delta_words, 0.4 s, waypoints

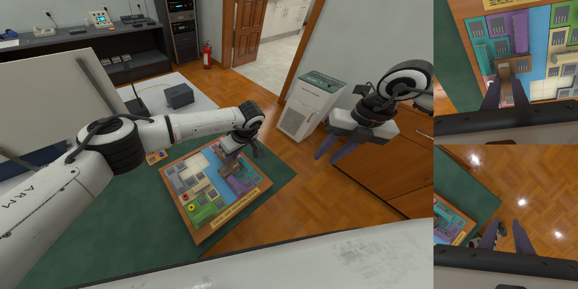R 357 395 268, 0 100 0, 92 0 -39, 34. L 58 497 333, -11 98 14, -82 -1 -57, 23. Base. Camera 1342, 0 77 63, 100 0 0

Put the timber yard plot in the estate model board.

R right 0 L left 1 down 8 away 1 tipaway 0 close 23 B500500500
